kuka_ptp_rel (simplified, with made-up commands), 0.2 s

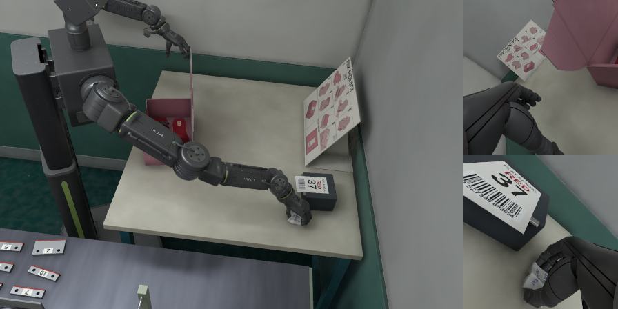R joints 56 44 -67 36 50 -38 44, 629 -527 813, 1 -1 -100, 80 -60 2, 38, tips 13 12 105, 18 63 106, 3 64 105, -11 64 103, -23 61 92. L joints 70 88 -81 118 94 -37 -16, 451 311 988, 8 -7 -99, -76 64 -11, 81, tips 13 8 104, 18 -87 105, 4 -87 105, -11 -87 102, -23 -86 87. Torso joints 758. Base. Camera 5 -1265 2045, 30 64 -71, 93 -37 6

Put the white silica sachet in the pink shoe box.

R: GRIP(27.7)
R: SET_thumb({thumb_x 1.1, thumb_y 9.1, thumb_z -1.7})
R: SET_index({index_x 0.0, index_y -3.1, index_z -0.8})
R: SET_middle({middle_x 0.0, middle_y -0.2, middle_z -0.8})
R: SET_ring({ring_x 0.0, ring_y -3.9, ring_z 0.1})
R: SET_little({little_x -0.1, little_y -4.1, little_z -0.1})
L: GRIP(80.4)
